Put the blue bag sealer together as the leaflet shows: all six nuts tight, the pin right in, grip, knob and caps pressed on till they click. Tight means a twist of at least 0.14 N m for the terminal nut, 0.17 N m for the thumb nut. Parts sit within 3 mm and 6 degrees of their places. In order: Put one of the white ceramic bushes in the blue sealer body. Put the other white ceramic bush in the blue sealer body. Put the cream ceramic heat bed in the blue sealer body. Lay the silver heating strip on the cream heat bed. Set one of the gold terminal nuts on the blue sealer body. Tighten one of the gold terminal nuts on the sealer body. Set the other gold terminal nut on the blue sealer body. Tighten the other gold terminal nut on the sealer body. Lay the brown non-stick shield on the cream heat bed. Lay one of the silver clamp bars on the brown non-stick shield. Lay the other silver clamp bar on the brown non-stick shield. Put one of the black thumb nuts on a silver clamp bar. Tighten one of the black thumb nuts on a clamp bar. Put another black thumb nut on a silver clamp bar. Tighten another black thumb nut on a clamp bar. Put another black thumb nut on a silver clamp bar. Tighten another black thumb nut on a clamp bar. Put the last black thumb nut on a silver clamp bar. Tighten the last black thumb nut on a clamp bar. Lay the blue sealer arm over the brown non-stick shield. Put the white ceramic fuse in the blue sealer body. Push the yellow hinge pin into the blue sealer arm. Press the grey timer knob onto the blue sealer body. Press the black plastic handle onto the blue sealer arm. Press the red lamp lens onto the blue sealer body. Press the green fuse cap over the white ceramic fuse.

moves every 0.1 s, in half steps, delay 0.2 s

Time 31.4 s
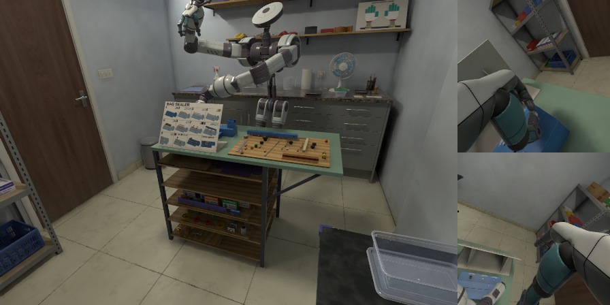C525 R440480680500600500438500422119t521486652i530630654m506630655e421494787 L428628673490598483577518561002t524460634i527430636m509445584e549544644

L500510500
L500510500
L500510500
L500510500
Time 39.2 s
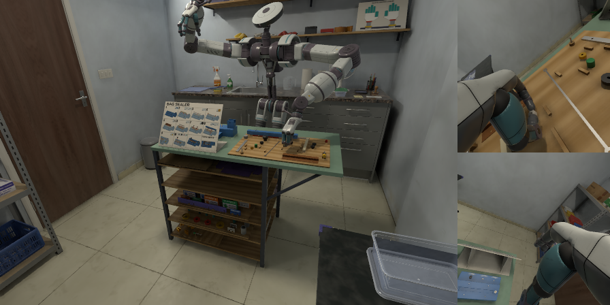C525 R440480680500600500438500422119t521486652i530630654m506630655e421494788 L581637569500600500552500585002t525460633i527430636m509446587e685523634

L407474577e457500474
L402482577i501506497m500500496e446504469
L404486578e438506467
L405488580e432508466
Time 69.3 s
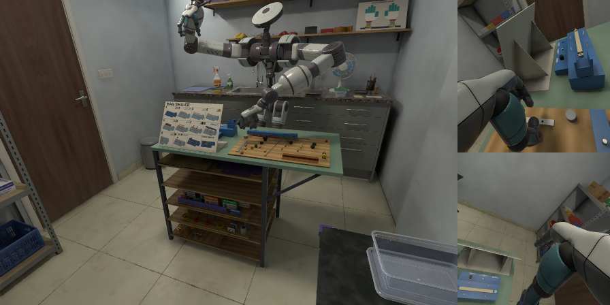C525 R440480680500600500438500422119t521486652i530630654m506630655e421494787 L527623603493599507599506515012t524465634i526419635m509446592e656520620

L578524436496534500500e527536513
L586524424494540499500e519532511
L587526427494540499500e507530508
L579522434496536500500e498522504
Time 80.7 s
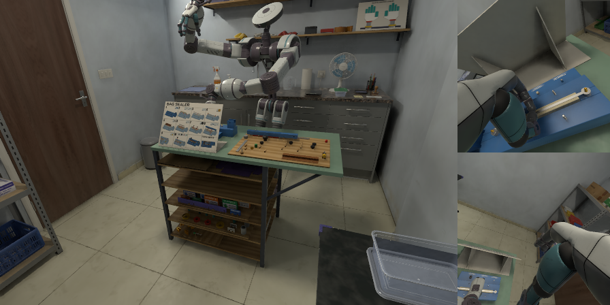C525 R440480680500600500438500422119t521486652i530630654m506630655e421494787 L457631663500600500524500597000t524453633i528433635m509445581e565559639

Lt500501500i500499500
Lt500502500i500498500
Lt500503500i499497500
Lt500506500i499493500m500501505
Lt500506500i499492500m500500507
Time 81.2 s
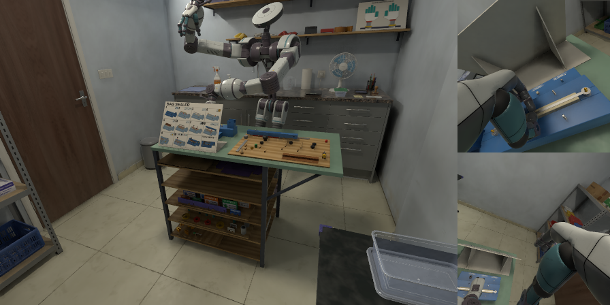C525 R440480680500600500438500422119t521486652i530630654m506630655e421494787 L457631663500600500524500597000t524455633i528431635m509445581e565559639

Lt500504500m500500508
Lm500500506
Lm500500504
L500498500
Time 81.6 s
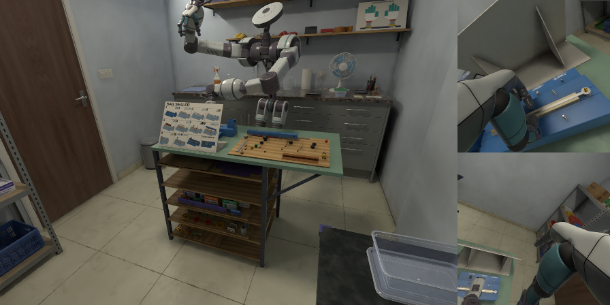C525 R440480680500600500438500422119t521486652i530630654m506630655e421494787 L457631663500600500524500597006t524461633i526423635m509446589e565559639

L500484500m500500501
L500466500e496478494
L498444499e495466488
L500428500e495462487
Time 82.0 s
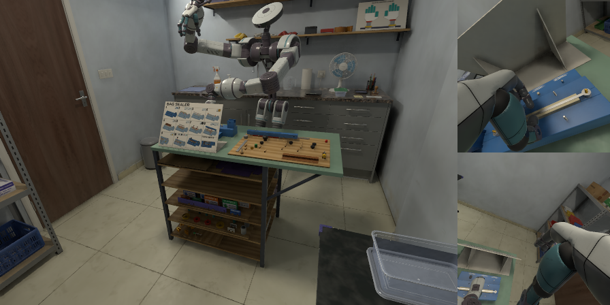C525 R440480680500600500438500422119t521486652i530630654m506630655e421494787 L457628663500600500524500597006t524461633i526423635m509446592e565558638

L500436500
L500452500
L500476500
hold
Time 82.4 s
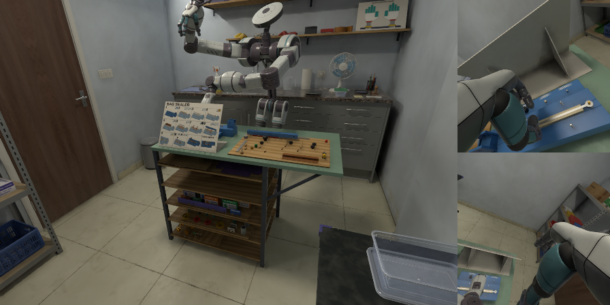C525 R440480680500600500438500422119t521486652i530630654m506630655e421494787 L456615663500600500524500597006t524461633i526423635m509446592e564551636

hold
hold
L500498500
Lt500502503i499496505m499500503
Lt500514514i499482516m499496522
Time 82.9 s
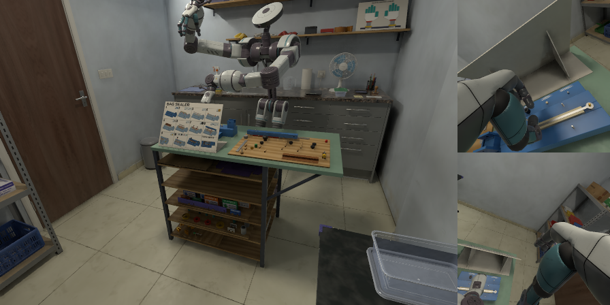C525 R440480680500600500438500422119t521486652i530630654m506630655e421494787 L457613663500600500524500597006t524461633i526423635m509446592e564550635

Lt500528520i500465519m498479546
Lt501544514i507457511m499443554
Lt500535505i508471502m501430536
Lt498521499m503449513
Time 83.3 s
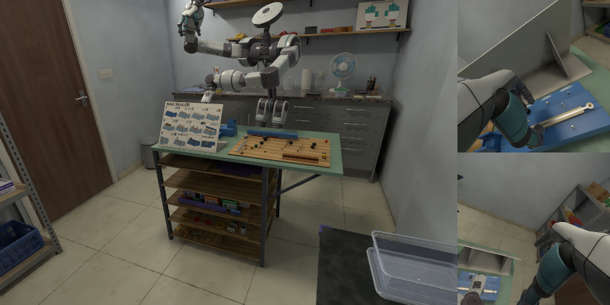C525 R440480680500600500438500422119t521486652i530630654m506630655e421494787 L457613663500600500524500597048t524483651i525394655m507435630e564550635

Lt497509498i503495499m502476501
hold
hold
hold
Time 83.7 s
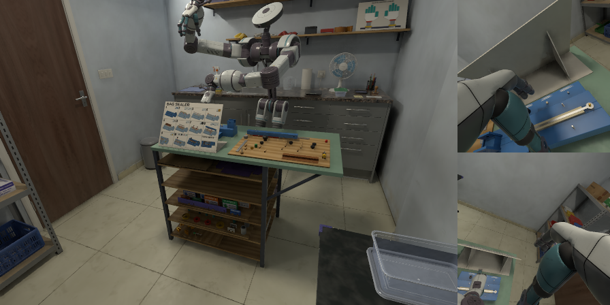C525 R440480680500600500438500422119t521486652i530630654m506630655e421494787 L457613663500600500524500597119t522512652i533371654m509371655e564550635

L512502486500498500500t499494502i500501501m500501500
L527504469500496500500t500490502i500505501m500505500
L544506446500494500500t500488501i500507501m500508500e549494473
L559506429500492500500t500489500i500509500m500510500e565492467
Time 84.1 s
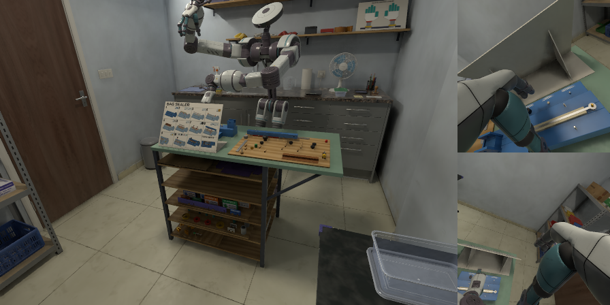C525 R440480680500600500438500422119t521486652i530630654m506630655e421494787 L458613661500600500523500597118t521510653i534372654m509371655e565550635

L570506416500490500500t500491500i500510500m500510500e578492465
L577510411500488500500t500491500i500510500m500511500e584496465
L578510409500488500500t500490500i500510500m500511500e587494469
L576508408500488500500t500490500i500510500m500511500e587494473
